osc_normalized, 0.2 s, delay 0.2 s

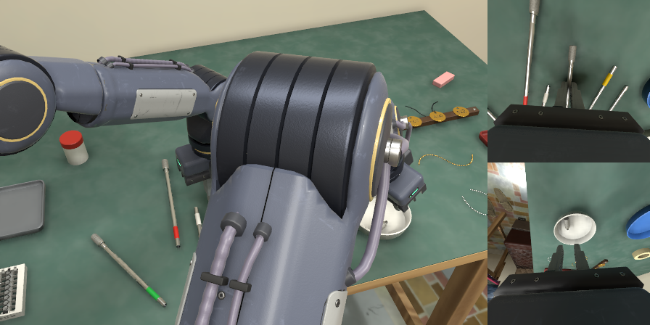R 681 -244 78, 41 -24 -88, 50 86 0, 21. L 630 42 14, 0 0 -100, 74 -68 0, 7. Camera 131 -233 655, 65 29 -70, 38 -92 -2

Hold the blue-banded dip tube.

[-0.042, 0.026, 0.098, 0.408, 0.011, -0.425, 0.55, 0.000, -0.042, 0.137, -0.083, -0.054, -0.404, 1.00]
